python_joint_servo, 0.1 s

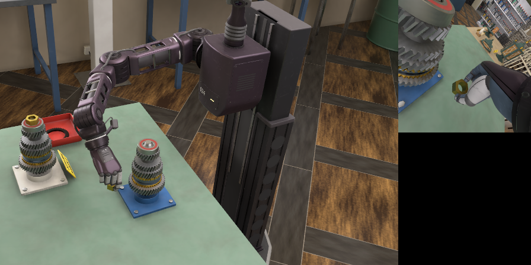R joints 84 5 -91 64 112 -60 -50, 508 141 116, 0 -1 -100, -18 98 -1, 16, tips 13 19 104, 12 58 105, 5 37 53, -8 35 48, -18 35 43. Torso joints 597. Base. Camera 846 1045 992, -46 -68 -58, -86 50 10
arm.servo_j([1.467, 0.083, -1.585, 1.113, 1.959, -1.045, -0.866])
arm.gripper.move(0.016)
arm.move_thumb(0.013, 0.019, 0.104)
arm.move_index(0.012, 0.058, 0.105)
arm.move_middle(0.005, 0.037, 0.053)
arm.move_ring(-0.008, 0.035, 0.048)
arm.move_little(-0.018, 0.035, 0.043)
torso.move(0.597)
base.move(0.000, 0.000, 0.000)

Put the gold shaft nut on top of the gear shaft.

arm.servo_j([1.551, 0.093, -1.552, 1.143, 1.998, -1.110, -0.826])
arm.gripper.move(0.001)
arm.move_thumb(0.014, 0.034, 0.100)
arm.move_index(0.014, 0.045, 0.101)
arm.move_ring(-0.008, 0.035, 0.047)
torso.move(0.599)
